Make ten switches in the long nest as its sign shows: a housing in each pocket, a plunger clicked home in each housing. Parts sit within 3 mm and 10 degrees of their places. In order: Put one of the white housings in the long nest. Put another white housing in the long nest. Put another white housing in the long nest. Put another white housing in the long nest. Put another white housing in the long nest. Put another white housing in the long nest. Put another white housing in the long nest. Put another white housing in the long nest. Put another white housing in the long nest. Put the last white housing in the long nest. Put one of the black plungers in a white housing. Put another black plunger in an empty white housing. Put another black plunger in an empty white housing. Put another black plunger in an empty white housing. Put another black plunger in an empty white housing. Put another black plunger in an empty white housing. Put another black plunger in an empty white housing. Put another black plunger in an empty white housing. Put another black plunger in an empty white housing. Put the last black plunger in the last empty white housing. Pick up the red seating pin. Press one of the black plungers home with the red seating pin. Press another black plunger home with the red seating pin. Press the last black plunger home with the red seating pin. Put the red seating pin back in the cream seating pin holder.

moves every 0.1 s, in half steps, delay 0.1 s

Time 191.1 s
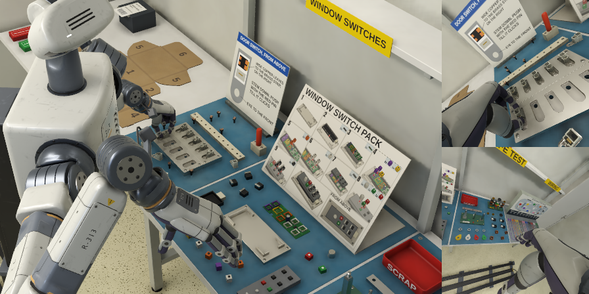C539 R488714450500600500600500495096t515488623i521606624m504606625r487607622l472604602e419723411 L454843695504600502420504440009t515471624i516439625m507456567r490459559l479459553e374790623

L500500500498500501500
hold
hold
Lt501496499i501505499
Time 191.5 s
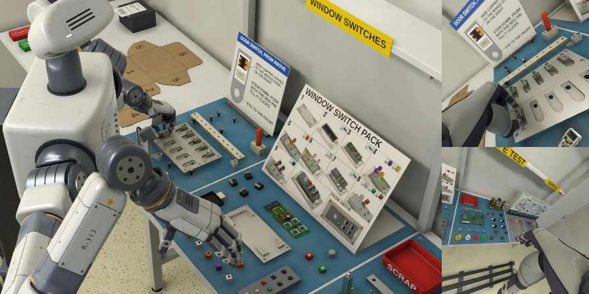C539 R488715450500600500600500495096t515488623i521606624m504606625r487607622l472604602e419723411 L454843695503600502420503440008t515470624i515438626m507456567r490458559l479459553e374790624

Lt500499500i500502500
Lt500501500i500499500
Lt500503500i500497500
Lt500505500i500495500
Lt500506500i500492500m500500502r500501503l500500502
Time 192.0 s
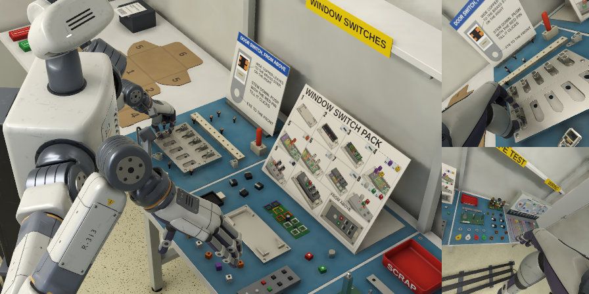C539 R488715450500600500600500495096t515488623i521606624m504606625r487607622l472604602e419724411 L454843695503600502420503440011t515472624i515437626m507456566r490458559l479459553e374790624

Lt500503500i500494499m500499504r500501505l500500503
hold
Lm499500505r500500504
Lm499501504l500500502
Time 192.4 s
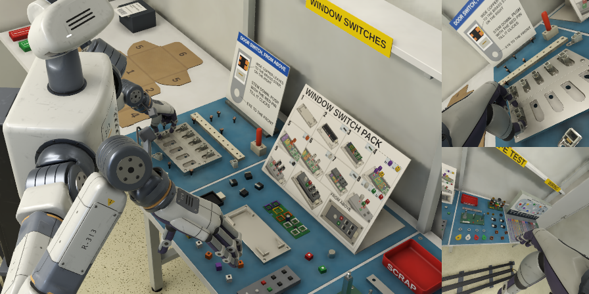C539 R488714450500600500600500495096t515488623i521606624m504606625r487607622l472604602e419724411 L454843695503600502420503440019t515477624i515430625m507456569r490459562l478459556e374790624

L500496500i500501500
L499482498500502500500r500500501
L499466496500508500500m500500501l500501501
L497464484502524499500
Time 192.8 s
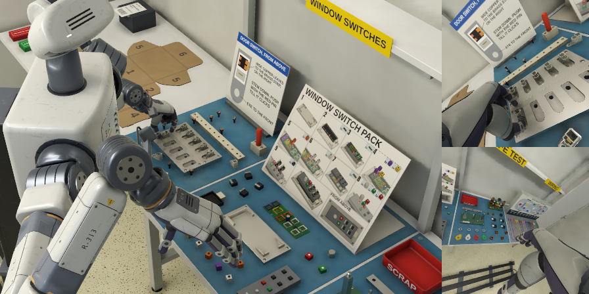C539 R488714450500600500600500495096t515488623i521606624m504606625r487607622l472604602e419723411 L454843695503600502420503440019t515476624i516429625m506457573r490459565l478459558e373789624

L495470473502544499500
L491484460500568500500l501501501e451432553
L492494451499584498500e470446550
L491500444499594498500e500486527
